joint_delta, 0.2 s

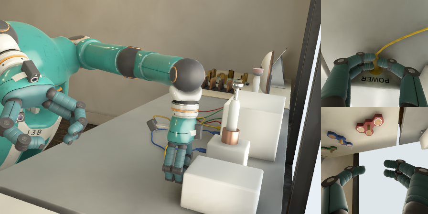R joints 79 117 -40 140 56 -67 -4, 508 -381 1004, 78 -25 -57, 30 95 1, 37, tips 0 -28 129, 12 27 130, -12 27 130. L joints 123 5 -66 25 84 -89 -45, 620 -115 855, 4 -7 -100, 2 100 -7, 2, tips 0 13 131, 12 -6 132, -12 -7 132. Torso joints 362. Base. Camera 811 -744 1189, -36 90 -25, 92 39 8

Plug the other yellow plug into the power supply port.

R500500499498500501499499t500500500i500500500m500500500 L492511499534496501519498t500473477i500523483m500523482 B500500500
